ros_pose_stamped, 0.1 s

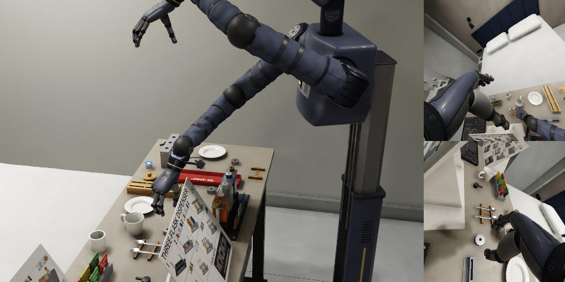R 589 -11 102, 0 1 -100, 76 64 0, 52, tips 15 13 124, 24 80 126, 6 81 125, -10 41 66, -22 39 60. L 591 -109 676, 0 0 -100, -100 0 0, 96, tips 15 12 123, 21 -106 124, 4 -106 125, -13 -107 122, -28 -104 102. Base. Camera 625 1643 1183, -11 -89 -45, -99 13 -2
right_pose: {position: {x: 0.5892, y: -0.0106, z: 0.1016}, orientation: {x: -0.421, y: -0.907, z: -0.002, w: 0.004}}
right_gripper: {position: 0.0524}
right_thumb: {thumb_x: 0.0148, thumb_y: 0.0135, thumb_z: 0.1243}
right_index: {index_x: 0.0240, index_y: 0.0803, index_z: 0.1256}
right_middle: {middle_x: 0.0063, middle_y: 0.0814, middle_z: 0.1251}
right_ring: {ring_x: -0.0097, ring_y: 0.0406, ring_z: 0.0657}
right_little: {little_x: -0.0217, little_y: 0.0394, little_z: 0.0596}
left_pose: {position: {x: 0.5910, y: -0.1093, z: 0.6758}, orientation: {x: -0.707, y: 0.707, z: 0.000, w: 0.000}}
left_gripper: {position: 0.0960}
left_thumb: {thumb_x: 0.0150, thumb_y: 0.0120, thumb_z: 0.1231}
left_index: {index_x: 0.0211, index_y: -0.1057, index_z: 0.1242}
left_middle: {middle_x: 0.0040, middle_y: -0.1062, middle_z: 0.1253}
left_ring: {ring_x: -0.0126, ring_y: -0.1069, ring_z: 0.1215}
left_little: {little_x: -0.0282, little_y: -0.1044, little_z: 0.1022}
base: {forward: 0.0000, left: 0.0000, turn_left: 0.000}

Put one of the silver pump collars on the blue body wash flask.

right_pose: {position: {x: 0.6034, y: -0.0102, z: 0.0678}, orientation: {x: -0.422, y: -0.907, z: -0.004, w: 0.000}}
right_gripper: {position: 0.0486}
right_thumb: {thumb_x: 0.0149, thumb_y: 0.0161, thumb_z: 0.1243}
right_index: {index_x: 0.0239, index_y: 0.0771, index_z: 0.1256}
right_middle: {middle_x: 0.0063, middle_y: 0.0793, middle_z: 0.1251}
right_ring: {ring_x: -0.0097, ring_y: 0.0405, ring_z: 0.0654}
right_little: {little_x: -0.0211, little_y: 0.0394, little_z: 0.0586}
left_pose: {position: {x: 0.5906, y: -0.1093, z: 0.6756}, orientation: {x: -0.707, y: 0.707, z: 0.000, w: 0.000}}
